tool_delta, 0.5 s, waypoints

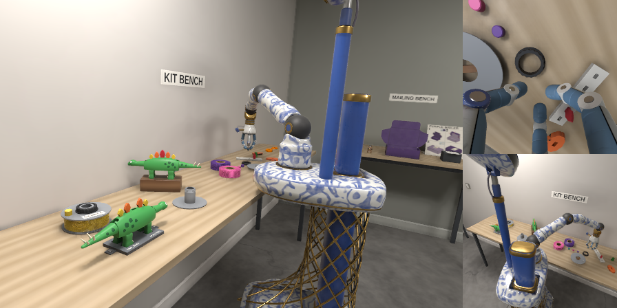R 127 328 1841, 0 100 0, 3 0 100, 25, tips 0 -27 146, 15 8 146, -15 9 147. Base. Camera 434, 1 20 98, 100 -6 0

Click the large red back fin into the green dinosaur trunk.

R500500500500500500501i500500500m499500499 B479415499
